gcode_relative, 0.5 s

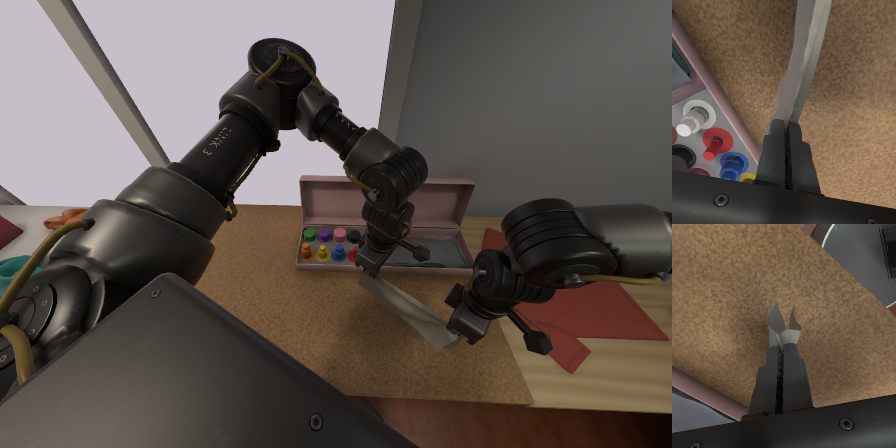R 387 -94 970, 0 0 -100, -98 19 0, 2. L 424 105 969, 0 0 -100, -98 18 0, 2. Base. Head 30 47. Camera 119 39 1463, 59 34 -73, 50 -87 0

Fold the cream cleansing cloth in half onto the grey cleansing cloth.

T1 G91 G1 X0.1 Y0.1 Z-0.8 A-0.3 B-0.2 C0.5 S0.1
T2 G91 G1 X0.0 Y0.0 Z0.0 A0.0 B0.0 C0.0 S0.0
